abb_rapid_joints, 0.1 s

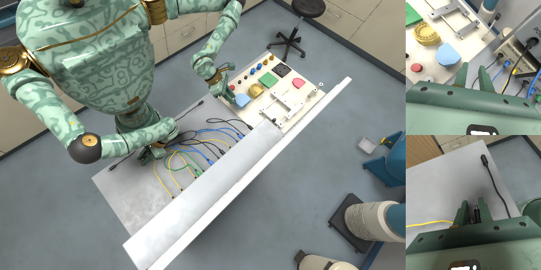R joints 84 2 -120 86 133 -134 55, 372 -130 17, -7 -72 -69, -99 11 0, 24. L joints 100 64 -118 136 63 -105 -27, 443 330 141, 61 34 -71, 57 -81 10, 25. Torso joints 367. Base. Camera 718 -127 855, -29 31 -91, 67 75 4
T_ROB_R: MoveAbsJ [84.4,1.8,-120.0,86.1,133.3,-133.6,55.1], vmax, fine, tool0;
T_ROB_R: g_MoveTo 23.6;
T_ROB_L: MoveAbsJ [99.8,64.5,-117.7,136.4,63.1,-104.5,-27.1], vmax, fine, tool0;
T_ROB_L: g_MoveTo 25.2;
Set_torso [366.8];
Set_base [0.0,0.0,0.0];

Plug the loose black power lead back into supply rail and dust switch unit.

T_ROB_R: MoveAbsJ [84.5,1.7,-120.0,86.0,133.3,-133.6,55.1], vmax, fine, tool0;
Set_base [0.1,0.0,0.0];
